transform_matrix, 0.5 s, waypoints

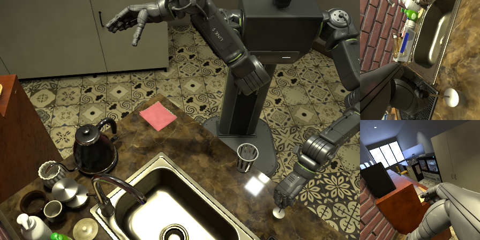R 383 -503 1339, 64 -60 -48, -68 -73 0, 81, tips 13 -10 103, 18 89 104, 3 90 105, -11 90 102, -24 88 86. L 660 -26 915, 36 13 -92, -40 92 -3, 9, tips 12 -27 104, 20 -51 105, 5 -47 105, -8 -35 51, -18 -34 47. Camera 1058 -353 1847, -61 0 -79, 0 100 0
right matrix: 0.349 -0.684 0.640 0.383 -0.326 -0.729 -0.602 -0.503 0.878 0.001 -0.478 1.339; gripper: 0.081; thumb: 0.013 -0.010 0.103; index: 0.018 0.089 0.104; middle: 0.003 0.090 0.105; ring: -0.011 0.090 0.102; little: -0.024 0.088 0.086
left matrix: -0.843 -0.399 0.361 0.660 -0.379 0.916 0.130 -0.026 -0.383 -0.027 -0.923 0.915; gripper: 0.009; thumb: 0.012 -0.027 0.104; index: 0.020 -0.051 0.105; middle: 0.005 -0.047 0.105; ring: -0.008 -0.035 0.051; little: -0.018 -0.034 0.047

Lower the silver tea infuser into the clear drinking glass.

right matrix: 0.348 -0.684 0.641 0.383 -0.326 -0.729 -0.602 -0.503 0.879 0.000 -0.477 1.340
left matrix: -0.849 -0.384 0.364 0.650 -0.365 0.923 0.124 -0.031 -0.383 -0.027 -0.923 1.016; gripper: 0.000; thumb: 0.013 -0.031 0.103; index: 0.019 -0.048 0.105
